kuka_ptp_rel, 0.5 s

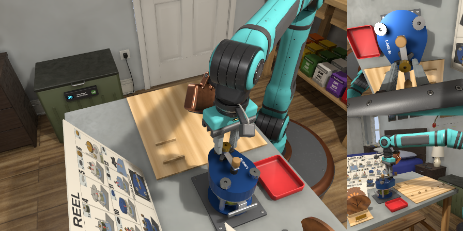R joints -37 -4 98 0 86 122, 505 333 1021, 0 0 -100, 100 9 0, 32. Camera 750 708 1510, -22 -71 -66, -94 33 -4

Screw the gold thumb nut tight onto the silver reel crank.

PTP_REL {A1 -0.07, A2 -2.36, A3 -5.48, A4 -0.03, A5 7.90, A6 0.07}
GRIP(67.1)
